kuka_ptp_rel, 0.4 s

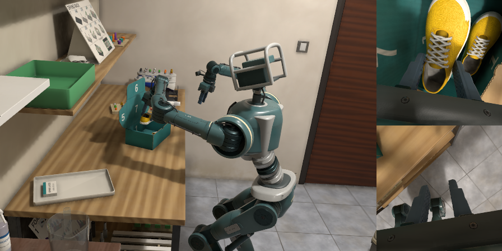R joints 114 61 -89 116 99 -97 55, 423 -258 976, 25 0 -97, 0 -100 0, 30. L joints 100 12 -86 71 79 -92 -23, 587 39 933, 33 6 -94, -93 -14 -34, 45. Torso joints 251. Base. Camera -425 1524 1630, 42 -82 -38, -87 -48 7

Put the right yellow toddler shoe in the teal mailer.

R: PTP_REL {A1 -0.02, A2 -0.05, A3 -0.01, A4 -0.05, A5 -0.01, A6 0.00, A7 -0.01}
L: PTP_REL {A1 -2.45, A2 -0.43, A3 -0.82, A4 -2.17, A5 -1.80, A6 2.52, A7 -1.30}
L: GRIP(30.3)
